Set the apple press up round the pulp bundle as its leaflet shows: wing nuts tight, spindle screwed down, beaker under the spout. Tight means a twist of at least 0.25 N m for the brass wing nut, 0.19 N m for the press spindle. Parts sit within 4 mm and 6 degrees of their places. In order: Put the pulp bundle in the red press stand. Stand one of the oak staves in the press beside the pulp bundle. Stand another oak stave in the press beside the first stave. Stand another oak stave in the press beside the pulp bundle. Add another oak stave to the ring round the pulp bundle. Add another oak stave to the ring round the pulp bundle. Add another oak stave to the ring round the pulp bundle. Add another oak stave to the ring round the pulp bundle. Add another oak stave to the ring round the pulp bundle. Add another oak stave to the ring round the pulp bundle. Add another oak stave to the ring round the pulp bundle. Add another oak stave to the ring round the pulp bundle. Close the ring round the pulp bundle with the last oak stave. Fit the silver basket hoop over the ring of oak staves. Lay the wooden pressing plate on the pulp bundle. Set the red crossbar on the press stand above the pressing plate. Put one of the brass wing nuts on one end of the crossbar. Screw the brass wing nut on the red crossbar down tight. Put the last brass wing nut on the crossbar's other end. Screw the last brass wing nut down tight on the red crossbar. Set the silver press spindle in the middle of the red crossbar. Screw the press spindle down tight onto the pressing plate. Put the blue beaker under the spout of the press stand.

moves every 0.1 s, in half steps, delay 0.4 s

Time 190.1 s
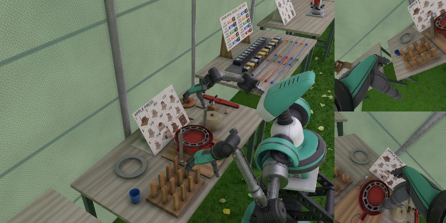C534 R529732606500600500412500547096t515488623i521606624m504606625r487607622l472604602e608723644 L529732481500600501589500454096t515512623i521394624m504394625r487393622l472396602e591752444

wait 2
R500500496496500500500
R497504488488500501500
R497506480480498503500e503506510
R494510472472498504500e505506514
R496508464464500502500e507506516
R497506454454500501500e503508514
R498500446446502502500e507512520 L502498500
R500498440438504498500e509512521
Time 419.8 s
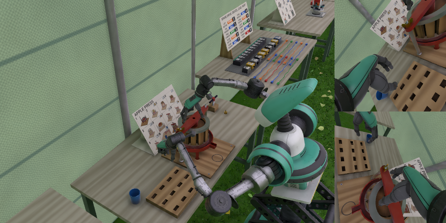C534 R528754606514599502402514485087t519499626i524606624m506595626r490539563l479538558e618731640 L493772548500600500549500413042t515482624i524425625m506425625r490460566l479461560e543762463

R508504526t500514501i500491501m500490500
R514508551500502502500t500517501i500489501m500487500r500501501
R520514581500504504500t500514500i500488500m500488500e537514542
R527516598498506504500t500514500i500489499m500488500e549516549
R533520608498506502500t500514500i500489500m500488500e558520550
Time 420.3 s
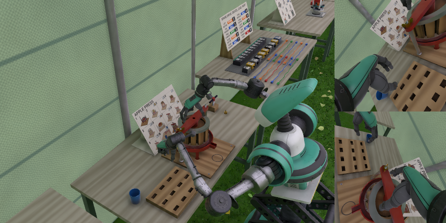C534 R528754607514599502402514485096t515493624i524604625m506604625r490540565l478539559e618731640 L493772548500600500549500413042t515482624i524425625m506425625r490460566l479461560e543762463

R535520608500506502500t500512500i500488500m500488500
R539520608500506504500t500504500i500487500m500488500
R541520605500506504500t500502500i500489500m500494500
R545520605500506504500t500501500i500495500m500495500
R547520603500506502500t500502500i500497500m500497500e556516528
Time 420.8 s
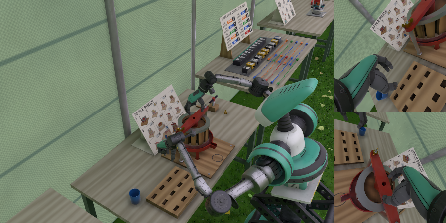C534 R534758628512599501401512489054t515516624i524585625m506584625r490540566l478539559e627735650 L493772548500600500549500413042t515482624i524425625m506425625r490460566l479461560e543762463

R551518603500506502500t500501500i500499500m500499500e560514526
R555524606502506502500t494502500i500495499m500496499r500500498l500501499e562516524
R562534620502506502500t487489503i501500500m500499500r499500500l501500500e564526524
R562536618498504504500t485492502i500501500e562522520
R563524602498504504500t495496501r500500501l500500501e559518514
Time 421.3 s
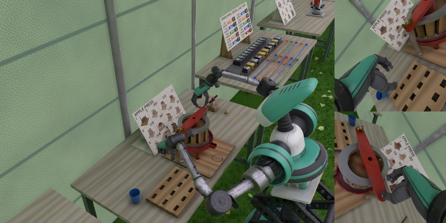C534 R544762651508600500401508493035t522524624i524573625m506574625r490540566l478539559e642741659 L493772548500600500549500413042t515482624i524425625m506425625r490460566l479461560e543762463

R564516588500506504500t497500500e555514510
R566520584502506502500t500501500e555514506
R568528588500506502500
R570536587500506504500
R572542583
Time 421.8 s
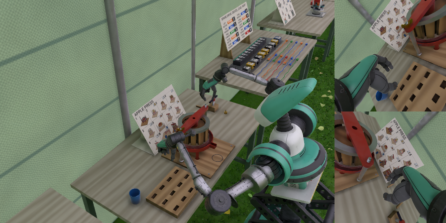C534 R559768678506600499400506498037t515520625i524572625m506572625r490540566l479539559e657746665 L493773549500600500549500413042t515482624i524425625m506425625r490460566l479461560e543762464

R571548575500504504500
R569556571500504502500
R567566566500506502500
R560576558500506502500
R553588548500504502500e534516496
